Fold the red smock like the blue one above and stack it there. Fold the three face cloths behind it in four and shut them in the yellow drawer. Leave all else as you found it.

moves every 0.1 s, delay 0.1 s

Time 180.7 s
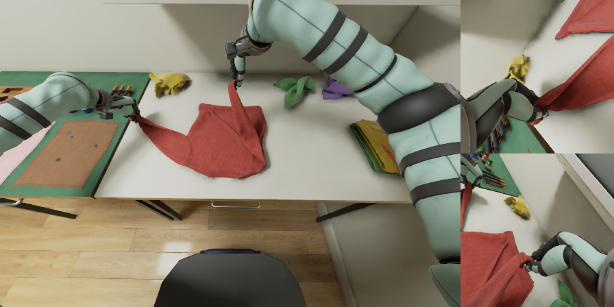C558 R503564350500600500460501592000t513529606i518542606m503541606e575544297 L412603354500600500461500408000t514470605i518457606m503462605e377555263 E500541

R474515498500499501500
R475515497
R474515497501499500500
R474515498501498500500i496471482
R474515498
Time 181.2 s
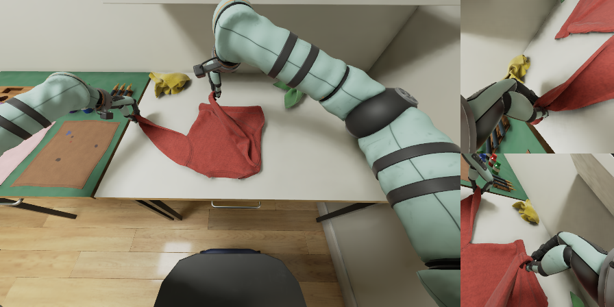C558 R488573349500600499459501591000t513529606i518542606m503541606e563548299 L412603354500600500461500408000t514470605i518457606m503462605e377555263 E500541

R475516497500499501500
R476515497500499501500i496471481
R478513498
R481511498501499500500
R484508497
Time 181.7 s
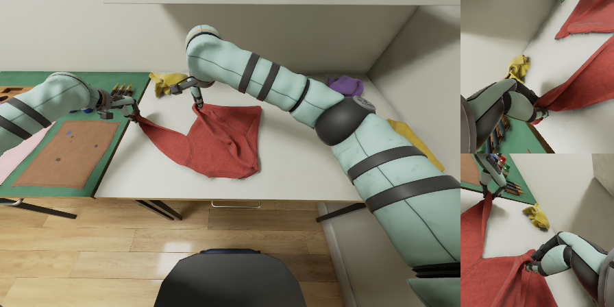C558 R473582349500600499457501590000t513529606i518542605m503541606e551552298 L412603354500600500461500408000t514470605i518457606m503462605e377555263 E500541

R491504498
hold
hold
hold
hold
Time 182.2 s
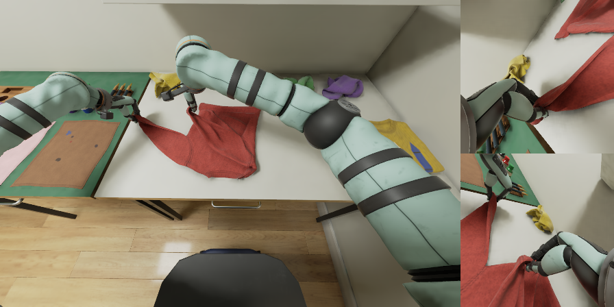C558 R469585349500600500456500590000t513529606i518542605m503541606e547553297 L413603354500600500461500408000t514470605i518457606m503462605e377555263 E500541

R501498498
hold
R502498498
hold
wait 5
R506499500500499500500
